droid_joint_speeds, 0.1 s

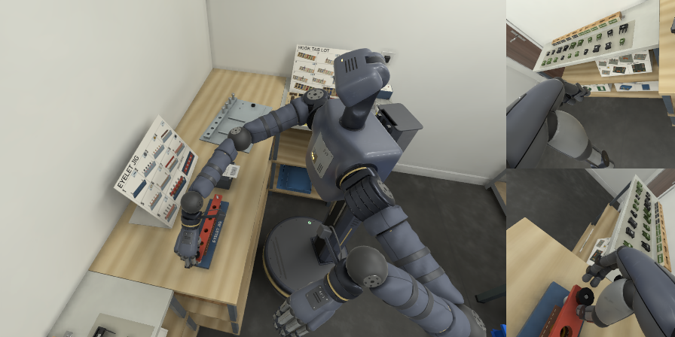R joints 75 -7 -85 49 86 -50 -21, 596 177 84, 0 0 -100, 33 94 0, 33, tips 13 19 125, 24 67 125, 6 67 125, -10 40 66, -21 39 59. L joints 127 111 -90 136 -98 94 -144, 327 441 316, 0 0 -100, -97 -26 0, 96, tips 15 12 123, 21 -106 124, 4 -106 125, -13 -107 122, -28 -104 102. Torso joints 699. Base. Camera 474 560 990, -13 -64 -76, -98 17 2

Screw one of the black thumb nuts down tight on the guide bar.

[0.00, -0.02, 0.00, -0.04, 0.00, 0.00, -0.01, 0.82, 0.002, 0.015, -0.006, 0.000, 0.000, 0.000, 0.000, 0.000, 0.000, 0.000, 0.000, 0.000, 0.000, 0.000, 0.000, 0.00, 0.01, -0.01, -0.02, -0.01, -0.01, -0.02, 0.00, 0.000, 0.000, 0.000, 0.000, 0.000, 0.000, 0.000, 0.000, 0.000, 0.000, 0.000, 0.000, 0.000, 0.000, 0.000, 0.000, 0.000, 0.000, 0.00]
